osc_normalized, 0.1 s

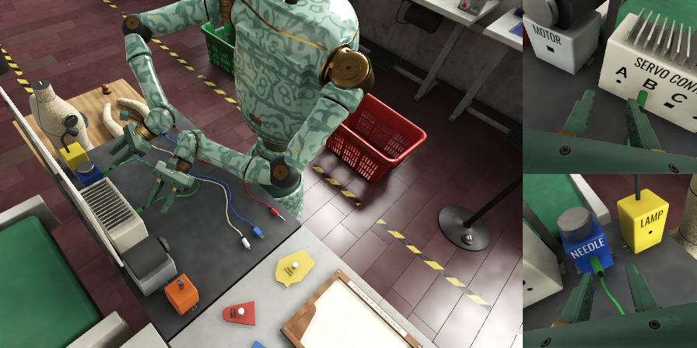R 578 -203 76, 80 -25 -55, -29 -96 0, 40. L 579 41 77, 80 23 -55, 27 -96 0, 39. Base. Camera 776 573 922, -48 -39 -79, -72 69 9

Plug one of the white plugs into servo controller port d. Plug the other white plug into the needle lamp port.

[-0.065, -0.021, -0.009, 0.003, 0.000, -0.155, 0.28, -0.066, 0.113, -0.009, -0.001, 0.008, 0.161, 0.29, 0.000, 0.000, 0.000]
